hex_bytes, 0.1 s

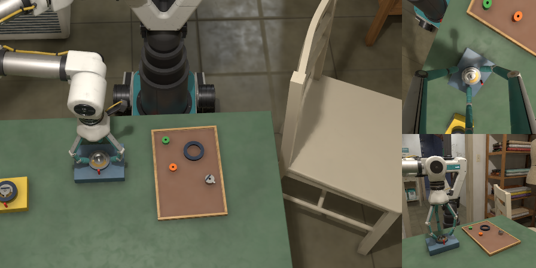R -183 1490 713, 1 100 1, 7 1 -100, 62, tips 0 -37 199, 33 19 200, -33 19 199. Camera 1550, 5 89 46, 100 -5 0

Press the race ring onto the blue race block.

9197E67CE800800800A41800800800800800800800800800
